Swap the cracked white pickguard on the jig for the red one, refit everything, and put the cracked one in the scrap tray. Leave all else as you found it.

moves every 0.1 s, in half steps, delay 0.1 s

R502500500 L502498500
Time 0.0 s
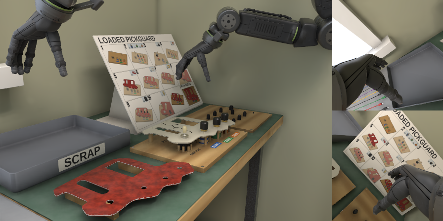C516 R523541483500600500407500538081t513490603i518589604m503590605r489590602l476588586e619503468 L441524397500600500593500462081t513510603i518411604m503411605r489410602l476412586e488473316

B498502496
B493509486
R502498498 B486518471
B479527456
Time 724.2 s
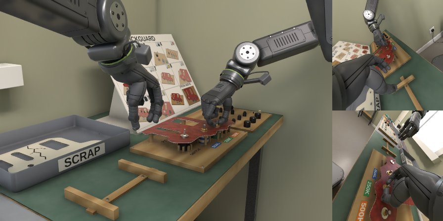C516 R534564433494600497417493445004t513527590i515549592m506537556r492534551l482534546e623496450 L492545382500600500449500414040t513487604i520434605m506435605r492466556l482467550e458479295

R504500500498556502500
R504500500498540502500t503510496i503488493m500501498r500501498l500501499
Rt502507497i502492496m500500499r500500499
Rt500501500i500499500m500500501r500500501l500500501
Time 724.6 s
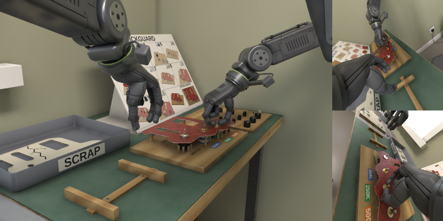C516 R534564433493600498405493470004t513527590i515549592m506537554r492535548l482534544e627494450 L492545382500600500449500414040t513487604i520434605m506435605r492466556l482467550e458479295

Rt500499500i500501500l500499501
Rt500498500i499502500m500500501r500500501
Rt500497500i500502500
Rt500496500i500503500
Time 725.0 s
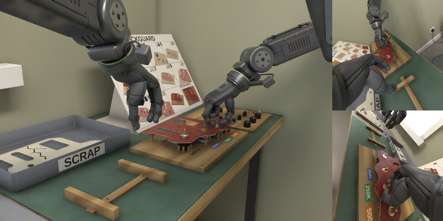C516 R534564433493600498404493472005t513526590i515551593m506537556r492535550l482534545e627494450 L492545382500600500449500414040t513487604i520434605m506435605r492466556l482467550e458479295

Rt500495500i499507499m500500502r500500501l500500501
Rt500498500i499506499m500499504r500500503l500500502
Rt501499500i500503499m500500505l500500503
Rm500500504r499500503
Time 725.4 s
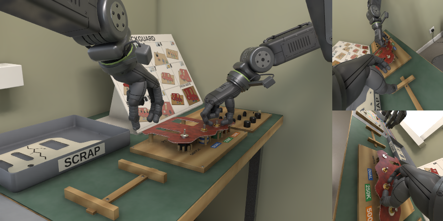C516 R534564433493600498404493472012t513522590i514557592m506536558r492535552l482534546e627494450 L492545382500600500449500414040t513487604i520434605m506435605r492466556l482467550e458479295

hold
Rm500500502r500499503l501499502
Rr500500501l501499502
Rr500500501
Rr500500501l500500501
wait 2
R500498496502468500500
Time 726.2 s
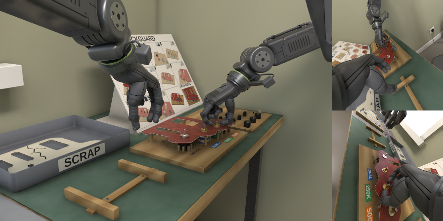C516 R534564433493600498404493472012t514522590i515557591m506537562r492534555l482533550e627494450 L492545382500600500449500414040t513487604i520434605m506435605r492466556l482467550e458479295

R496496496502434498500t500503499i500496499m500500499r500500499l500500499
R498496498500406500500t500501500i500499500m499500500l501500500
R498496498498390502500t500505499i500495498m500500499l500500499
R500496496498384504500t500500501i500499500m500500501l500500501
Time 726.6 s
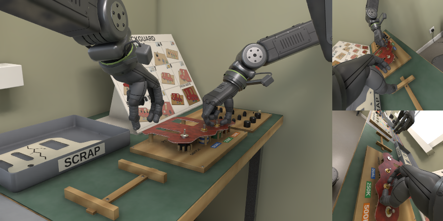C516 R534564433495600498414495450010t514523590i515555591m505537562r492534555l482533550e624493451 L492545382500600500449500414040t513487604i520434605m506435605r492466556l482467550e458479295

R501496494498382504500t501504499i501496499m500500499r500500499l500500499
R501496494498382502500t500498501i499502501m500500501r500500501l500500501e397512489
R501498494498386500500t500500501i500500501e384492490
R500498498500414500500t500503501i500497501r500500501
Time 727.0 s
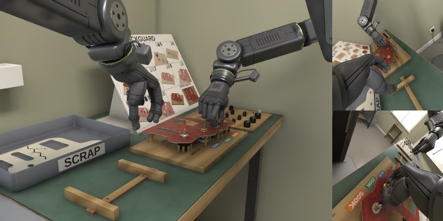C516 R534564433497600494458493409006t515526589i515553590m505536562r492534555l482533549e612498450 L492545382500600500449500414040t513487604i520434605m506435605r492466556l482467550e458479295

R500498500500448500500
R502498500t500500499i501495500
Rt500498500i501495500
Rt500501499i500499499
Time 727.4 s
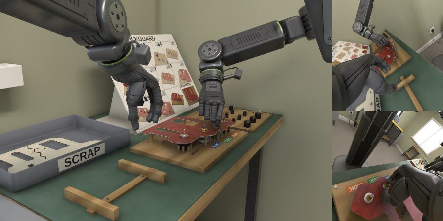C516 R534564432499600493494493400004t515527591i515550592m505536563r492534556l482533550e601496449 L492545382500600500449500414040t513487604i520434605m506435605r492466556l482467550e458479295

R504500500500502500500t500505499i500497498m500500498r500500498l501500498
R502500500500516500500t500505498
R502500500500536500500t501506498i501495498m500500497r500500497e529496507
R502500500500550500500i501494497m500500497l500500498
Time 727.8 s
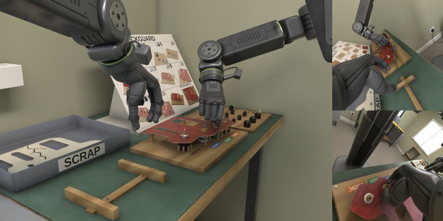C516 R534564432499600493493493400003t514527590i515549592m505537561r492534554l482533549e601496449 L492545382500600500449500414040t513487604i520434605m506435605r492466556l482467550e458479295

R504500500500558500500t501507498r500500498
R504500500500562500500t501507497i501493496m500500497r500500498l500500498
R502500500500564500500
R502500500500564502500t503509496i502491495m500500498r500500498l500501498
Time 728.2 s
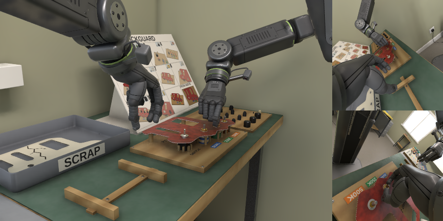C516 R534564432498600494467493406004t513527590i515550592m506537558r492534552l482533547e609495450 L492545382500600500449500414040t513487604i520434605m506435605r492466556l482467550e458479295

R502500500500564502500e552488505
R502500500500564502500t504510496i502490495m500501498r500501498
R504500502498562502500
R504500500498546502500t504512495i501489494m500500498r500501498l500501498
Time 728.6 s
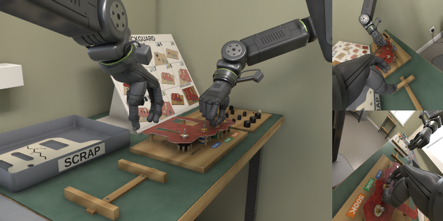C516 R534564433495600495437493422004t512527590i516550592m506537556r492534550l482534545e617494451 L492545382500600500449500414040t513487604i520434605m506435605r492466556l482467550e458479295

Rt503509496i501491495m500500499l500500499
R502500500t501503499i501496498r499500500
Rt500499500i501500500m500500501r500500501l500500501
R502500500500502500500t500498500i500501500l500500501
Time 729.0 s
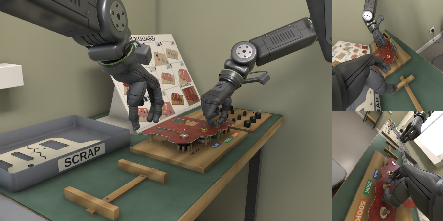C516 R534564433494600495424492436004t512527590i515550592m506537554r492535548l482534544e621492451 L492545382500600500449500414040t513487604i520434605m506435605r492466556l482467550e458479295

Rt500497500i500502500
Rt500497500i500503500
Rt500495500i500506500m500500501r500499501l500500501
Rt501497500i499505499m500500504r500499502
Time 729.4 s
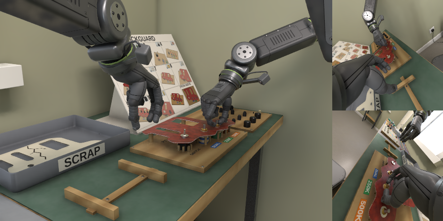C516 R534564433494600495423492437007t512525590i516552592m506537555r492535549l482534545e621492451 L492545382500600500449500414040t513487604i520434605m506435605r492466556l482467550e458479295

Rm500500505r500498503l500500502
Ri499501500m500500505l500500502
Rt501500500r500500502
Rm500500502r500501503l501499503
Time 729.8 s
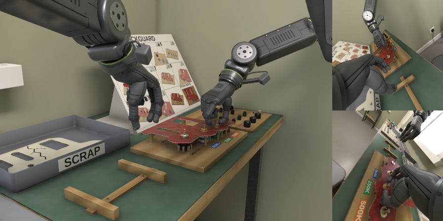C516 R534564433494600495423492437013t513522590i515557591m506537559r492533552l481534546e621492451 L492545382500600500449500414040t513487604i520434605m506435605r492466556l482467550e458479295

hold
hold
R502500498502482500500t501501500i500499499
R500500498502464500500t501504499i501495498
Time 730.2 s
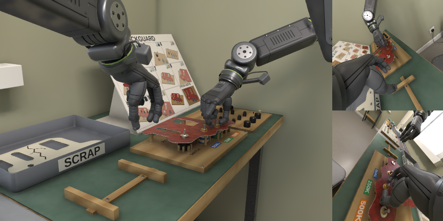C516 R534564433494600495423492437013t514522590i515557592m506537562r492534555l482533549e621492451 L492545382500600500449500414040t513487604i520434605m506435605r492466556l482467550e458479295

R500500498500448500500t500501500i500498499
R500498498500446500500t500504499i500496499m500500499r500500499l500500499e456512497
R500498498500458500500t500503501i500497501m500500501r500500501l500500501
Rl500500501
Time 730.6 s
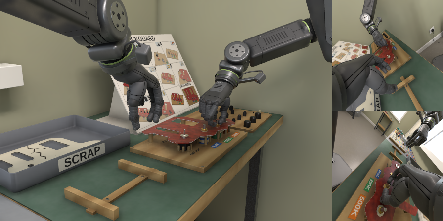C516 R534564433495600495438493422008t514524590i515554590m506537562r492534555l482533549e617495451 L492545382500600500449500414040t513487604i520434605m506435605r492466556l482467550e458479295

Rt500502501i500497501
R502498500500496500500t500501500i500496500
Rt500498500i501495500
Rt500500499i500498499
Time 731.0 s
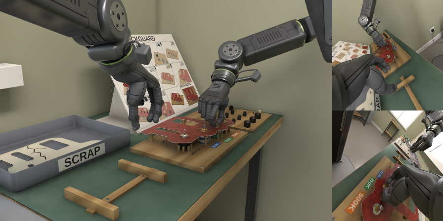C516 R534564433496600494447493416004t515527591i515550592m506537563r492534556l482533550e614495451 L492545382500600500449500414040t513487604i520434605m506435605r492466556l482467550e458479295

Rt501503498i501496498m500500498r500500498l500500499
R504500500500504500500m500500497l500500498
R504500500500520500500t500505499i501495498r500500497
R504500498500538500500t500506498i501494497m500500497l500500498
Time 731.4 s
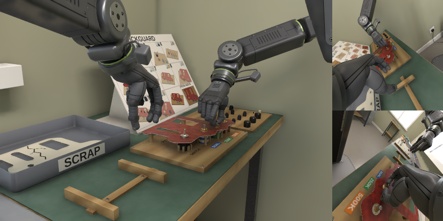C516 R534564433496600494447493416004t515527590i515549592m506537561r492534554l482533549e614495451 L492545382500600500449500414040t513487604i520434605m506435605r492466556l482467550e458479295

R504500500500552500500i501493497r500500498l500500498
R504500500500558502500t501507497i501492496m500500497r500500498e536482504
R504500500500562502500t502507497r500500498l501501498
R504500500500564500500t503508497i501491495m500500498
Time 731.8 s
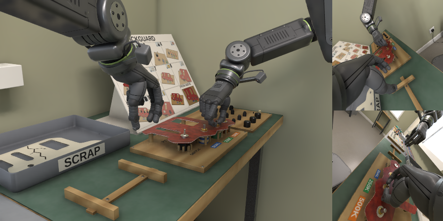C516 R534564433495600496430493429003t513527590i515550592m506537558r492534552l482533547e619493451 L492545382500600500449500414040t513487604i520434605m506435605r492466556l482467550e458479295

R502500502500564500500t504509496i502490494m500500498r500501498l500501498
R502498504498564502500
R504500502498564502500t504510495i502488493m500500498r499501498l500500498
R506500499498560502500
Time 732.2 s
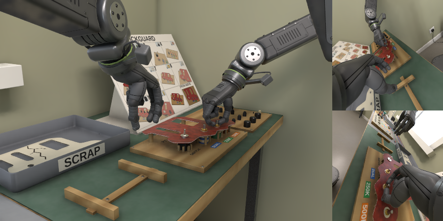C516 R534564433494600498410494456004t513527590i515550592m506537555r492534550l482534545e622488452 L492545382500600500449500414040t513487604i520434605m506435605r492466556l482467550e458479295

R506500499498544502500
Rt503509497i502491496r500501499l500501499
R504500498500512502500t501503499i500497499r501500500l500501500
Rt500499500i500501500r500500501l500500501
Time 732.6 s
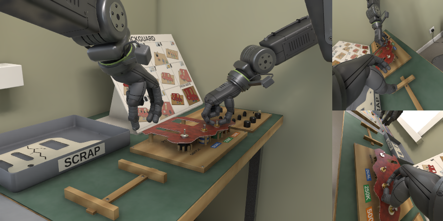C516 R534564433493600498402493481004t513527590i515550592m506537554r491535548l482534543e625488452 L492545382500600500449500414040t513487604i520434605m506435605r492466556l482467550e458479295

Rt500498500
Rt500497500i499502500
Rt500496500i499503500
Rt500495500i499506500m500500502
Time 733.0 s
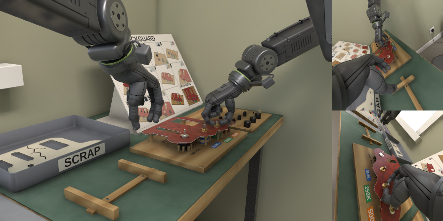C516 R534564433493600499402493483006t513526590i515551592m506537554r491535549l482534544e626489452 L492545382500600500449500414040t513487604i520434605m506435605r492466556l482467550e458479295

Rt501497500m500500505r500500502l500500501
Rr500500503l501499504
Rm500500505r500500503
Rm500500504r500500503l500499503
